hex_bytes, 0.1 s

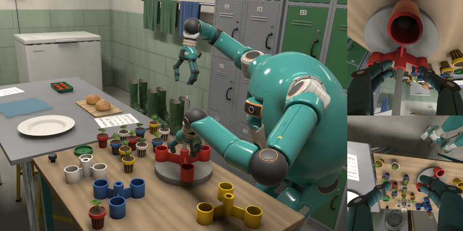R 58 371 1453, -12 98 -13, 72 0 -69, 61, tips 0 -40 145, 12 38 146, -12 38 146. L 56 558 1127, -11 78 61, -98 1 -18, 54, tips 0 37 146, 12 -35 147, -12 -35 147. Base. Camera 675, 1 35 94, 100 -3 0

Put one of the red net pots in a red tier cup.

8008008008008008008398008008008008008008008008008698AC77778881973A837800800800800800800800800800800800800
